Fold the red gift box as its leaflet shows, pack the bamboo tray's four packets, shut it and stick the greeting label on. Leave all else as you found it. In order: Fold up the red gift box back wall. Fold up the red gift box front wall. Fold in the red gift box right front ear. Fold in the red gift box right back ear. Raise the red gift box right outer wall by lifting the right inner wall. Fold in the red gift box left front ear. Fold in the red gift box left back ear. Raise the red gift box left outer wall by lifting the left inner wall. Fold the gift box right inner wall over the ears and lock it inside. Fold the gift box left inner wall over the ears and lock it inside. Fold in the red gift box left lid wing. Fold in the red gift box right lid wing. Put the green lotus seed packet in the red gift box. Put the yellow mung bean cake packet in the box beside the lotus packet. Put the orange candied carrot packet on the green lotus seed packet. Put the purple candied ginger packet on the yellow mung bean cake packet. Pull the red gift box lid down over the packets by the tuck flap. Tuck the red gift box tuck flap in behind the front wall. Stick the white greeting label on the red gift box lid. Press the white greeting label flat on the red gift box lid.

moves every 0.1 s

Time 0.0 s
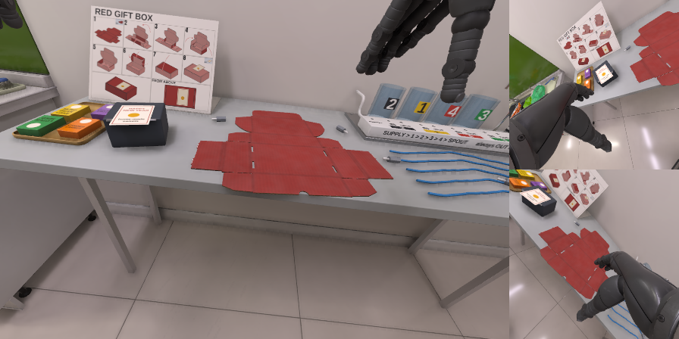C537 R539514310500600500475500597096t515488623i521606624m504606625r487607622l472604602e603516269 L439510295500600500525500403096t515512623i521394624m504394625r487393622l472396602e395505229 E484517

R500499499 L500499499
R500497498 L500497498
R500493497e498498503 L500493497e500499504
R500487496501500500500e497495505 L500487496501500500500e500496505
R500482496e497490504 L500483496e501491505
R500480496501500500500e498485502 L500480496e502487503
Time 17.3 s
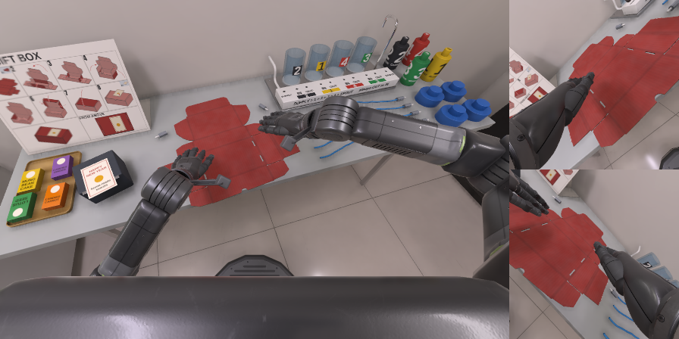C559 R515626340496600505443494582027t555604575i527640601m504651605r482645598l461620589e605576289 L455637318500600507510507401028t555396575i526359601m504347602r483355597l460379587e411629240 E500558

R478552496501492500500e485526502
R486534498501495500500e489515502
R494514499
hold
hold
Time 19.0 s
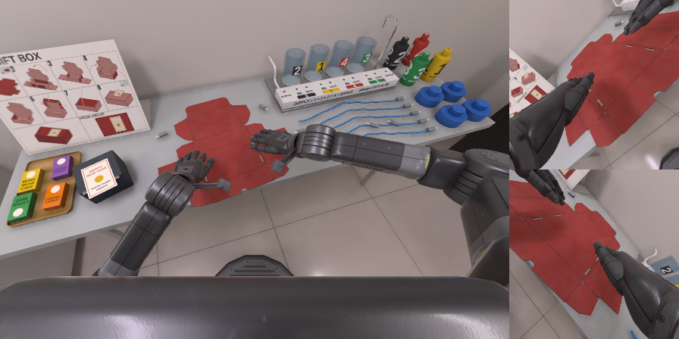C559 R510643340496600506439493579027t555604575i527640601m504651605r482645598l461620589e600585289 L455643318499600506511506401028t555396575i526359601m504347602r483355597l461378586e410629238 E500558

R500543499 L500543499501500501500
R500537498 L500537499
R500526498 L500526497l500500499
R501515498 L500514497l500500499
R501509498m500501498 L501509497
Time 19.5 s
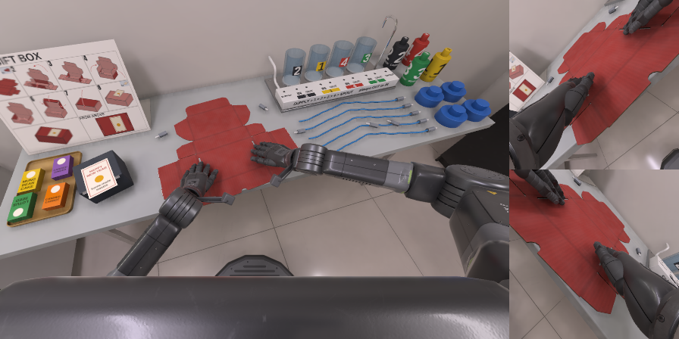C559 R510657340495600507439492579028t555604575i527641601m504653603r482645598l461620589e598593286 L455657317499600508510508401029t555396575i526359600m504346601r483355597l461381590e409629230 E500558

R503506492499501500500m500501498 L501506495500501500500m500501502l499497496
R506505482498504499500i500503496 L502504491499504499500i501498497m501501502l499496495
R507504476498506499500i500503496m501500499e508506488 L502502489498507500500i501498497m501501502
R505503476498508499500i500503496m501499500e505507489 L500502492498508500500m501503503
R503503480498508499500i501502496m501496503 L498502495498508500500i501499497m501503505
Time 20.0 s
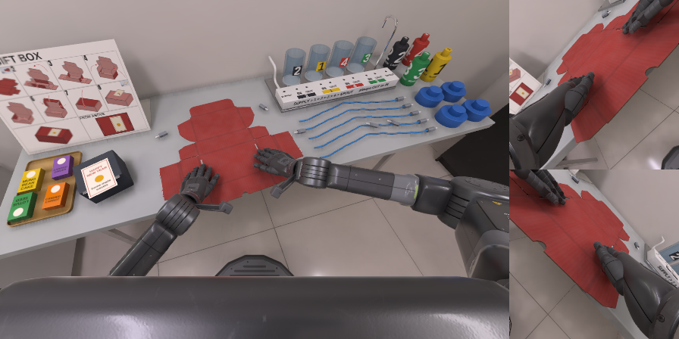C559 R512657332495600507446491583030t555604575i526642599m504655601r482645598l461620589e600596281 L455658314499600509503509400030t555396575i526357598m504344599r483355597l461380589e406628227 E500558

R502502482498508498500i501502496m501498500 L497502498498508500500i502499497m502504505
R502502483498507498500i501502496m501496503 L497502498498508500500i502499497
R501502484498507499500i501502495m501496502 L498501498498507500500i502499497e484493505
R501502484499506499500m501498500 L498502498498507500500i501499496m502504505
R501502485499506499500m501495503 L499502498498507500500i501498495m502505506
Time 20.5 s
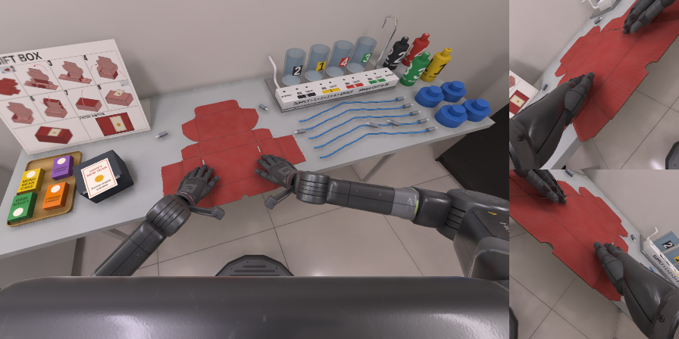C559 R512658324496600508455492589031t555604575i527644595m505655598r482645597l461620589e601600277 L454658314500600509491509401031t555396575i527356596m503344599r482355597l461380589e399624228 E500558

R501501485499506499500i500500501 L499501498498507500500
R501500485498506500500i499498504m500497504 L499501498498507500500i499500500m503506507
R501501488498505500500m500498504r501499501 L500501499498506500500i499500502
R501501493i500499501m500498505 Lm504507507
R501501498499501499500m500497505 Li500501502
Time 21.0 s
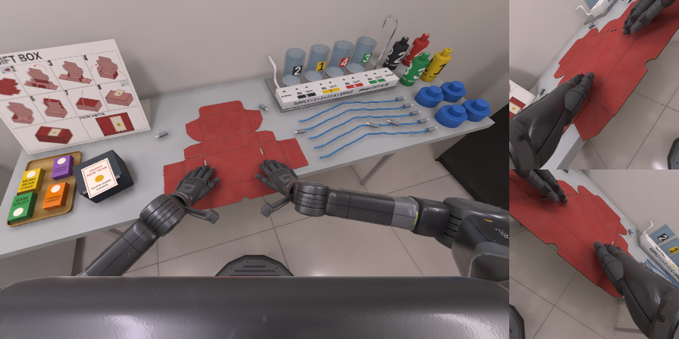C559 R512658319497600508462492592031t555604575i527644596m505655598r483645597l461621588e600603274 L453658313501600509484509402031t555396575i527355595m503345600r482355597l461380588e395621229 E500558

Rl499502497 L501502499
Rm500496506r500499501 Lm504507507
R501501499m500495506
R499501495498503499500m500494507r500499501 L499502501497504500500m504507508
R496501491498506499500 L496502502497507500500m504507508
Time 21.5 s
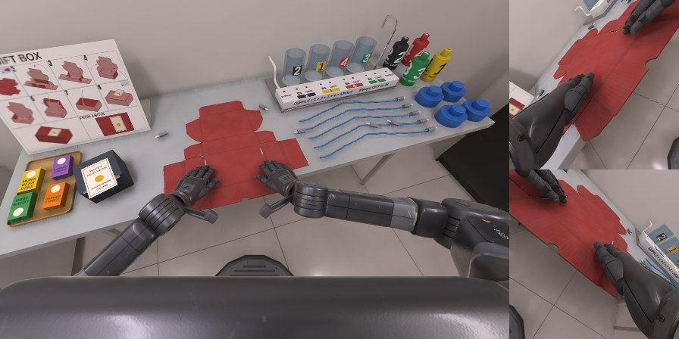C559 R512658319497600508464492593031t555604575i527643596m504655599r483645597l460620589e600604274 L453658314501600509481509402030t555396575i527356596m504346601r482355597l461379588e394621229 E500558

R494502489498508500500 L493502504498508500500
R494502488499508500500 L493503505498509500500m504507508
R494502488498508500500m501494507e489510500 L493503505497509500500
R494502489498507499500r499500500 L494503505497508501500
R496501493498505499500m501494508 L496503504497505501500
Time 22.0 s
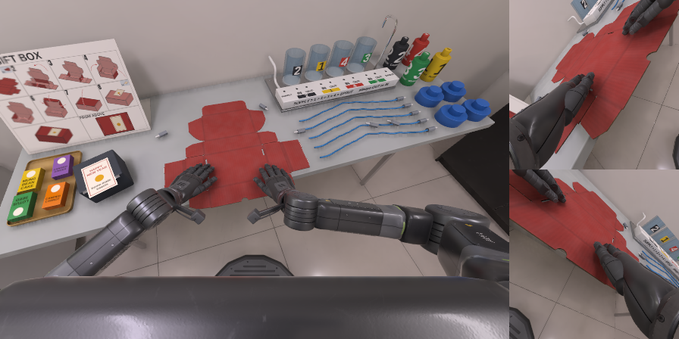C559 R509657314498600509477491597031t555604575i527643596m504655599r482645597l460620589e595609273 L450657316503599510469510406029t555396575i527356596m507347603r482355597l461379588e386616232 E500558

Rm501493509 Lm501506507
Lm500506506
Rm502490510r501500500 Lm499505506
Rm502489510 Lm499507507
R500501500m502490510 L500502501m498505505
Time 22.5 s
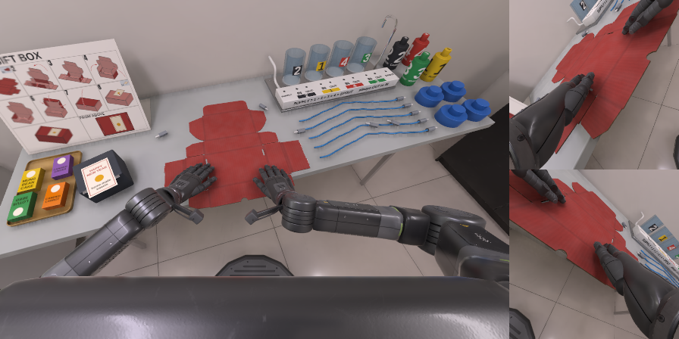C559 R509657313498600509478491597030t555604575i527643596m504653602r483645597l460620589e594610273 L450657316503599510468511406030t555396575i527356596m506347603r482355597l461379588e385615232 E500558

R500499500m502493507 L500499502m498508508
R500496501 L500496503m498506505
R500493502 L499493503m498505505
R500487502m501495505 L499488502m498503503
R500480501 L499480501m498501501
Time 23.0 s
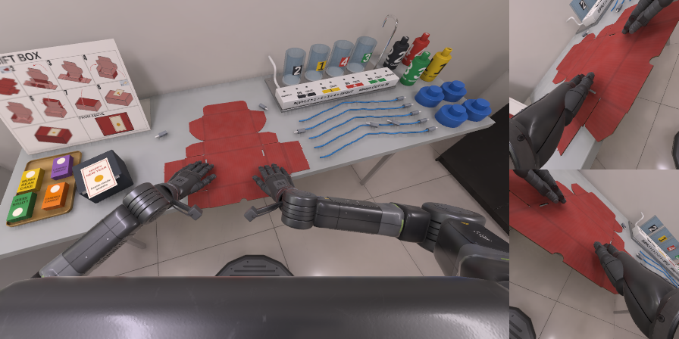C559 R508653313499600507478493597027t555604575i527643596m506648608r483645597l460620588e594609274 L449654316502600508468508406027t555396575i527356596m504352608r482355597l461379588e385614234 E500558

R496481501502493500500m499502498 L491479508499503500500m499498497
R487491502508481499500m499505495 L475486520499508501500m500495495
R480501503512471498500m499506494e506488507 L460493531500512502500
R476506503514467498500e506487508 L453496535500514502500
R476506503514467498500e505487509 L453496535500514501500m500499499
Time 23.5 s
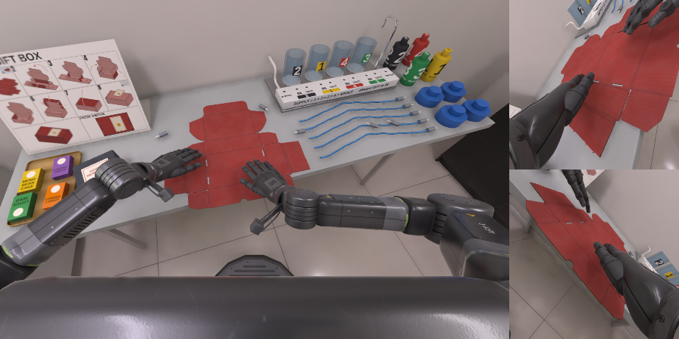C559 R501651315496598522443480580030t555604575i527643596m505653602r483645597l460620588e596605277 L434649328501600507453507412030t555396575i527356596m504347603r482355597l461379588e374602242 E500558

R477507502514466499500e504488509 L453497535500513501500
R479509502514468499500e502489510 L454496534501513501500
R481514502512471499500 L454496534501513501500
R486515501509479499500 L456496535501514501500
R493509501505489500500 L460499537500514502500
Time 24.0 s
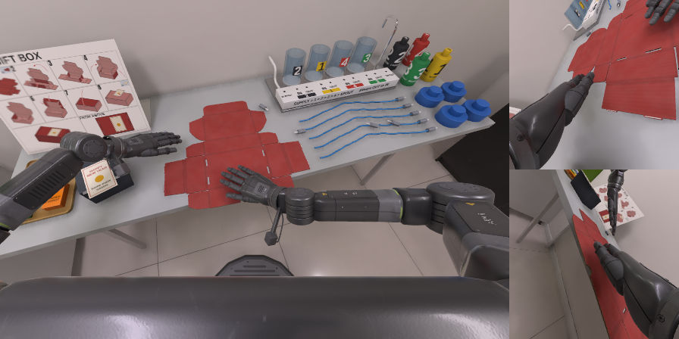C559 R491657317485592536414470542030t555604575i527643596m505653602r483645597l460620588e596600282 L412648345501600507434506425030t555396575i527356596m504347602r482355597l461379587e369591251 E500558

L468503539505514497500l500500499
L477508542512512489500
L486510534514509486500
L494507519l499497496
L498502506504501498500l499497496
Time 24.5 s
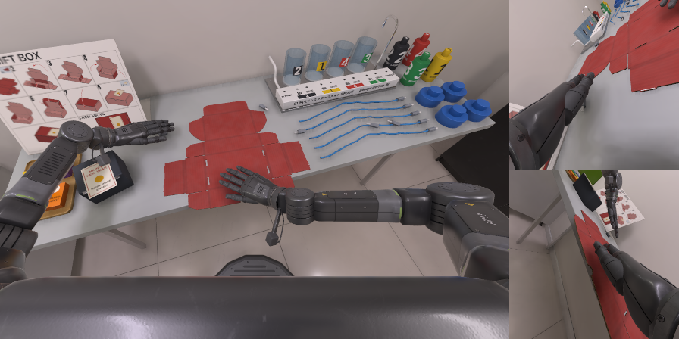C559 R491657316484592537414469540030t555604575i527643596m505653602r483645597l460620588e596601281 L404651361516597520426525438030t555396575i527356596m504347602r482355597l461380589e378599263 E500558

L500499499
hold
hold
hold
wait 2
L502498499
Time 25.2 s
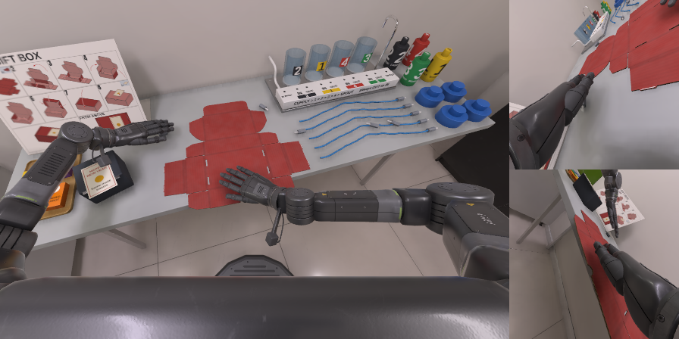C559 R491657317484592537414469540030t555604575i527643596m505653602r483645597l460620588e596601281 L403651361516597520426525438030t555396575i527356596m504347602r482355597l461380589e378599262 E500558

hold
L502499499
hold
hold
R500506498 L501500500
R500512497 L501501500
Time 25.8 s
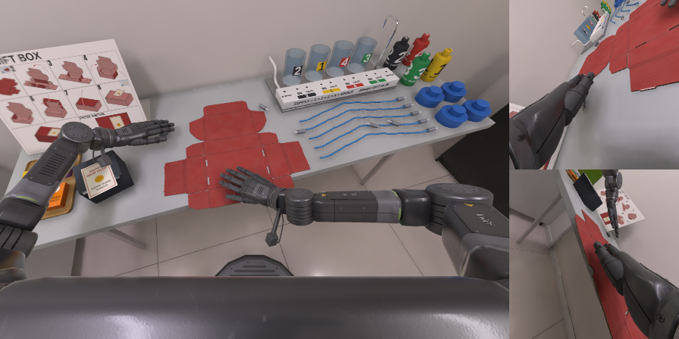C559 R490659316484592537414469540030t555604575i527643596m505653602r483645597l460620588e595601281 L404651361516597520426525438030t555396575i527356596m504347602r482355597l461380589e378599262 E500558

R500514498504501502500 L501501500500501500500
R499512501510501503500 L501501500
R499509503515501505500 L502501499
R499506504518500506500 L501502499
R500505505520500505500e496527462 L501503499
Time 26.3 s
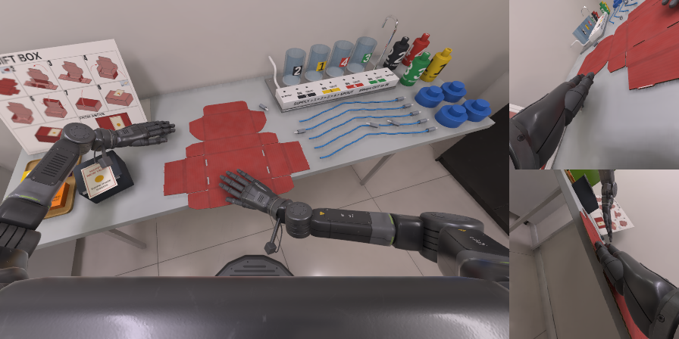C559 R489662318478581554417455533028t554605573i527643596m505654602r483645597l460620588e594611270 L404653361516597520425525438030t555396575i527356596m504347602r482355597l461380588e379600263 E500558

R500505506521500505500e493526461 L503503501500501500500
R500505507520501504500e489525460 L514502505501503499500
R501505506517501503500t502498503 L527502510503505499500
R501504505511501502500t503497503 L540503513504507498500
Rt504497503 L548503516504508498500
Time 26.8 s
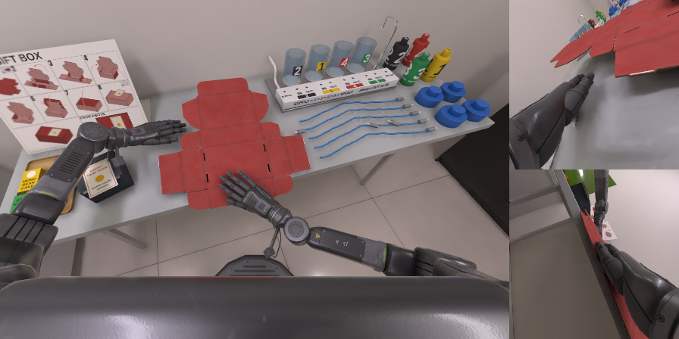C559 R489663321473563573421443520028t553606573i527643596m505654602r483645597l460620588e590621254 L415654365520595523422529445030t555396575i527356596m504347602r482355597l461379588e383603267 E500558

Rt505496504 L553502517503509498500
Ri500499501 L555500518503509500500
R502502502t505496504i500500501 L554499517502509501500
R502502502500501498500t505496504 L548498515502508501500
R503500500495501496500 L531498509
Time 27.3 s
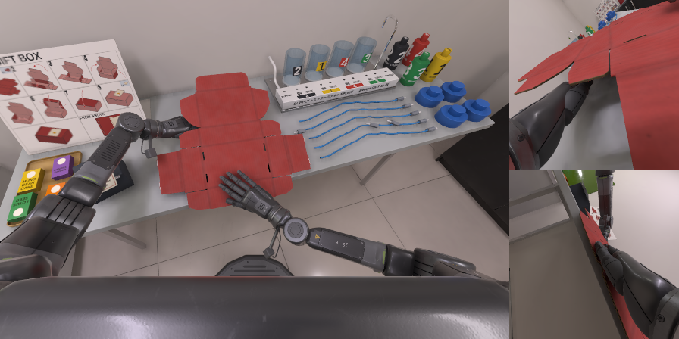C559 R488663321473564572421442521029t554605574i527644596m505654602r483645597l460621588e590621253 L439655372523595523415531458030t555396575i527356596m504347602r482355597l461379588e395606278 E500558

R504497497490500495500t506495504i500501499 L515499504501502500500
R504492495490500495500i499499500 L503499501
R502486495492500496500i500501499
R500479501489501496500t503498501i500499500l500502497
R499475508483501495500t498502498e506466554 L501499499
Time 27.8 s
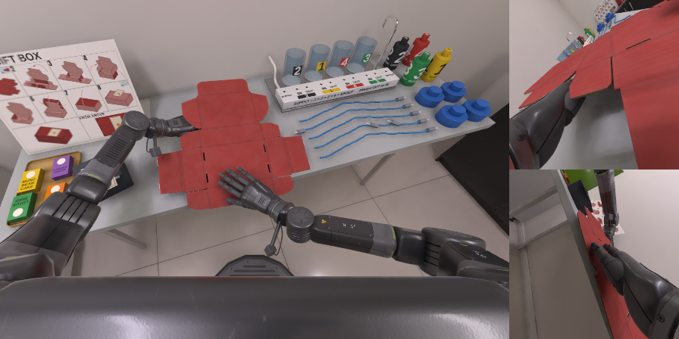C559 R489657320478577560418452531033t560600577i527644596m505654602r483645597l460621588e594615262 L441654373523594523414531459030t555396575i527356596m504347602r482355597l461379588e398607279 E500558

R498473512478500494500t496503497i500499501
R498475511476500493500t496503497
R498480508476501494500
R498495499479503496500
R498509493483505498500
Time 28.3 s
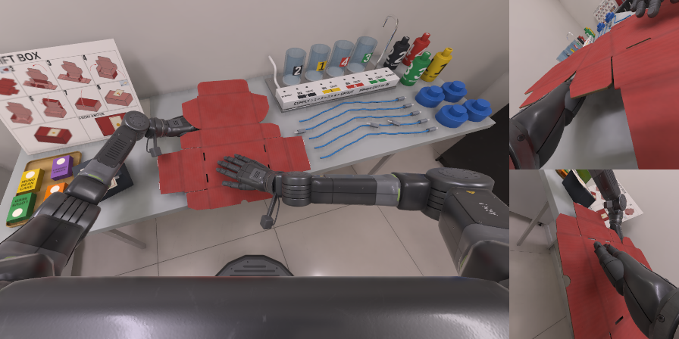C559 R489651321487595528415474546030t555604574i527644597m505654602r483645597l461621588e593596286 L442655372524594523414531459030t555396575i527356596m504347602r482355597l460379588e398607279 E500558

R498516490485506498500 Ll500498497
R498517492487506498500
R499517493487505498500
R501518493488505498500r500499501 Lt499499500
R503521493491503498500r500499502
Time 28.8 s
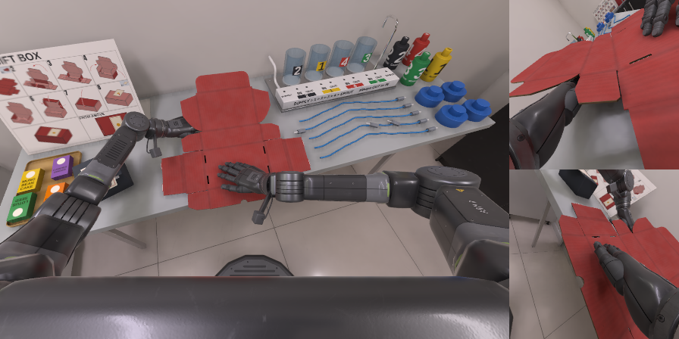C559 R487657318489599511420484558033t555604574i527644596m503659594r482649592l461621588e589597289 L441655373523594523414531459029t555396575i527356596m504347602r482355597l461379588e398607279 E500558

R504522494493502497500m502495506r500496506 Lt500499500
R504517495m502493509r501494508 Lt501500500
Rm502492511r501495506l499502497e495497505
Ri500496504m502490513r501495506
Ri499496505m502490512r501495506 Lt501500500
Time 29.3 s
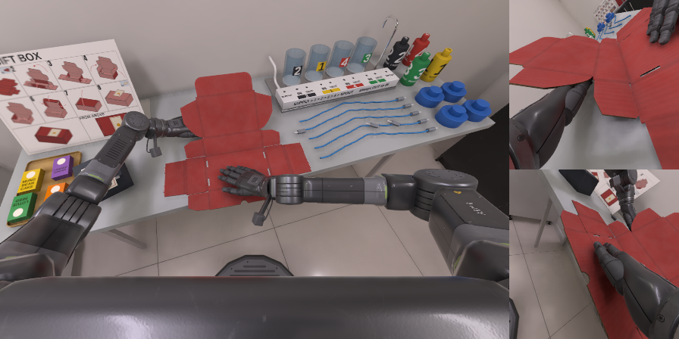C559 R488661318488599509420485558034t555604574i527646594m504658596r482648594l460621588e589599288 L441655373524594523415532459029t555396575i527356596m504347602r482355597l461379588e398607279 E500558

Ri499495506m502488513r501493508
Ri499496505m502488513r501493508l500502497
Ri499495506m502488513r501492508 L504494494499504499500
Rr501493508 L508489489497507497500t499499499
Ri499495505m502488512r501493508 L511487484495509496500t501500499
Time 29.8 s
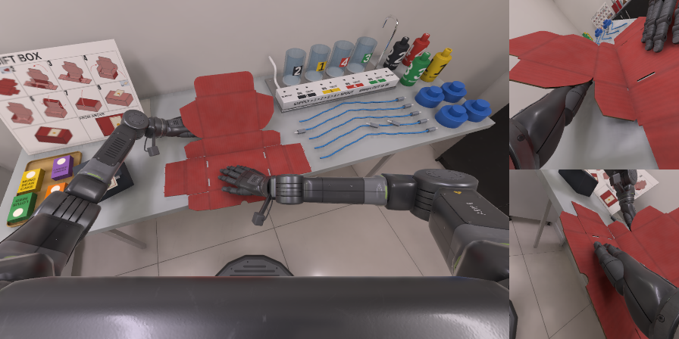C559 R487660318488599509420484558032t555604574i527644596m504656598r482646596l461621588e589599288 L443653370527594519413533463029t555396575i527356596m504347602r482355597l461379588e398606279 E500558

Rm502488512 L510488481494508497500
Ri499496505m502488512 L509492478495508499500t501500499
Ri499496505m502486514r501493507 L508497476497507500500t502500499
Rm502487514 L507502475499506502500t504501499
Ri498496504 L506506475501506503500t506502499
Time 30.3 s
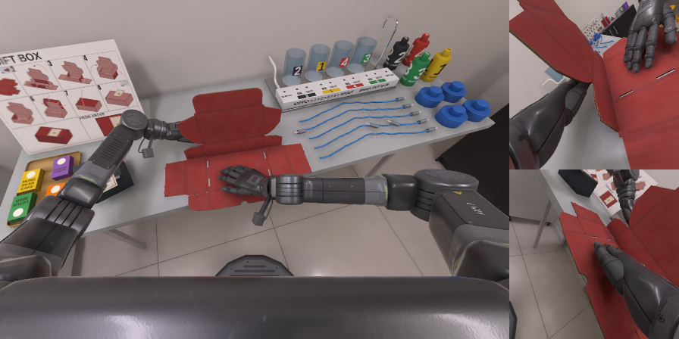C559 R487660318487599510420484558030t555604574i527643597m504655600r482644598l461621588e589599288 L447651360530595510410532471028t551394574i527356596m504347602r482355597l461379588e395606277 E500558

L504511476504504505500
Rm502486514r500494506 L503514478507502506500t507503500e486505478
L502516481512499506500t506502501
L501516483515497506500
Rm503485515r501495506 L500513488513497504500t504502502
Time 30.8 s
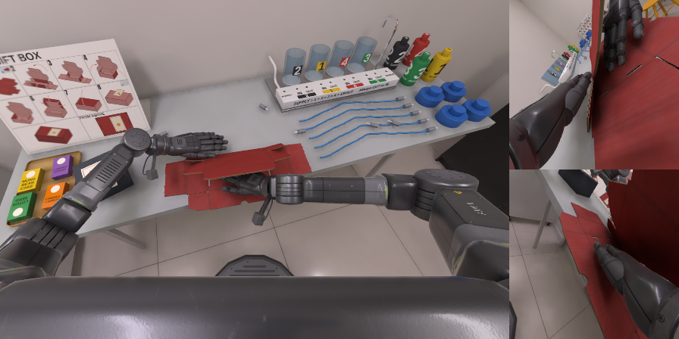C559 R487659318487599510420484558030t555604574i527643597m504655600r482644598l461621588e590599288 L448656352523594525408529475025t549392571i527356596m504347602r482355597l461379588e389609266 E500558

Ri499497503 L501509493507499503500t510505503
Rr501495505 Lt514507503
Ri499498503m503484515r501496505 Lt516508503
Ri499497503r501496504 Lt515507504
Ri498498503m503484515 L501509496t515508505
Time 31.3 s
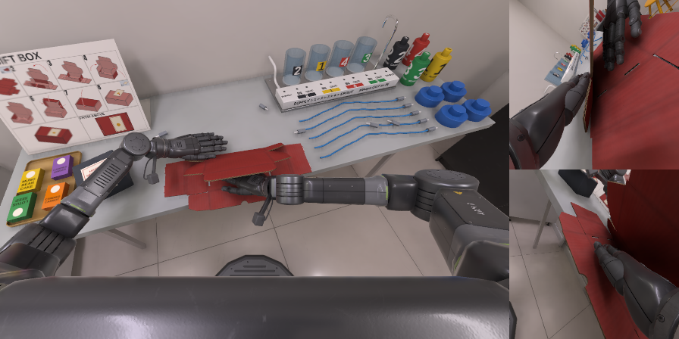C559 R487659318487599510420483558030t555604574i527642598m504654601r483644599l461621588e589599288 L448656352523593527408530475026t548392571i527356596m504347602r482355597l461379587e388610264 E500558

Ri498498502r501491508 L501506499498502503500t515508505
Rm503484515r501496503 L500498508490504500500t517509505
Rr501497502 L499489518485505497500t519511505
Ri499499501r500498501 L496484525488502495500t517511505
Ri499500501m502484515r500498501 L494485528494497495500t511508503
